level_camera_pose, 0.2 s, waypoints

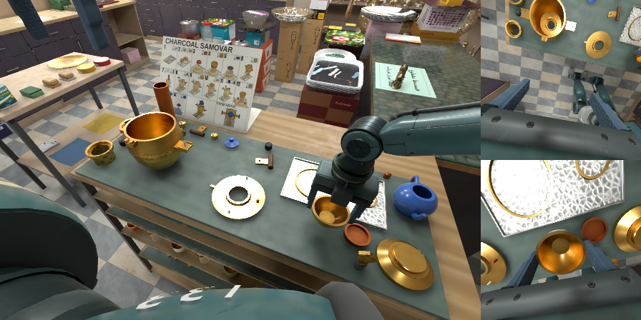R 208 436 285, 1 100 0, 90 -1 -45, 82. L -237 84 334, 0 100 0, 92 0 -39, 110. Base. Head 23 44. Camera 520, 0 70 72, 100 0 0
R552609321501600500590499455082 L441521333500600500592500461110 B500500500 E500500

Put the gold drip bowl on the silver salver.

R563608327501600500582499443072
